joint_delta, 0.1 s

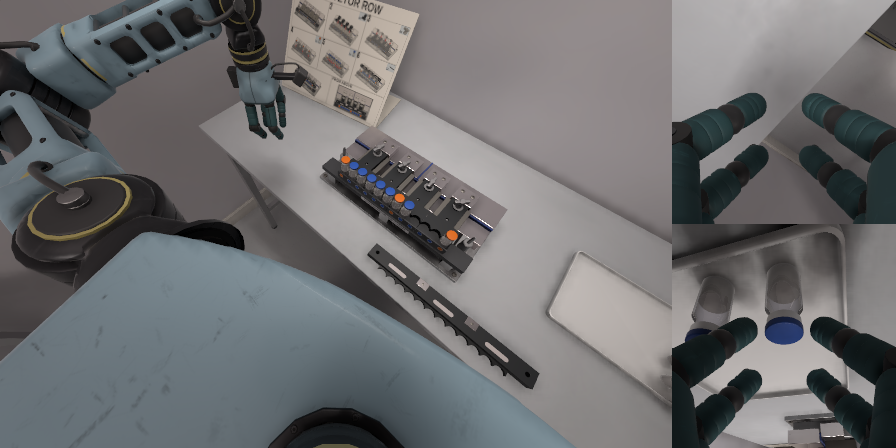R joints 109 93 -127 68 -55 75 -6, 382 -569 66, 21 42 -88, -89 46 1, 30, tips 19 -23 131, 19 23 131, -19 23 131, -19 -23 131. L joints 79 86 -68 118 -85 100 -120, 387 367 195, 0 0 -100, -89 -46 0, 20, tips 19 18 131, 19 -18 131, -19 -18 131, -19 18 131. Torso joints 690. Base. Camera 105 31 549, 38 23 -90, 52 -86 0

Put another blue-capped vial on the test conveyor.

R500502501504495496501497t500503500i500497500m500498500r500502500 L500500500500500500500499i500500501m500500500r500500500 B500500500
